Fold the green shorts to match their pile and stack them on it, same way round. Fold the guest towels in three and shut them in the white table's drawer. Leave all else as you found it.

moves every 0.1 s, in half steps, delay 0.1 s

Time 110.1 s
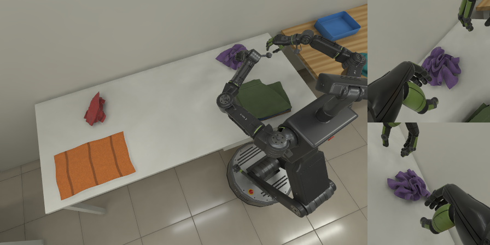C565 R643786512479596519409474533028t515525624i521568625m504569626r487569622l472571609e738755455 L593785483500600505511505401041t515481624i521425625m504425625r487424622l472422610e554755393

R488506500513464502500 L500502502500500502500
R487508498513466502500 L500502502
R489508498511466502500e479510510 L500504502
R487508498511464502500 L500504502
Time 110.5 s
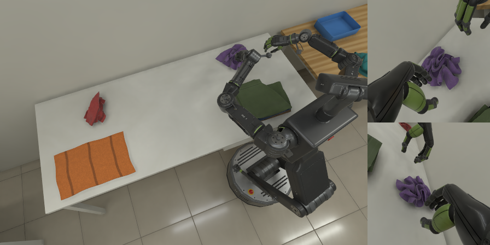C565 R640788512472594520405471505028t515525624i521568625m504569626r487569622l472571609e735759457 L593786484500600505511505401041t515481624i521425625m504425625r487424622l472422610e555755394

R487506498513464502500 L500504502498498502500
R485508497514466501500 L500504502
R487510498516468501500 L500504502
R485512497518468499500 L500504502
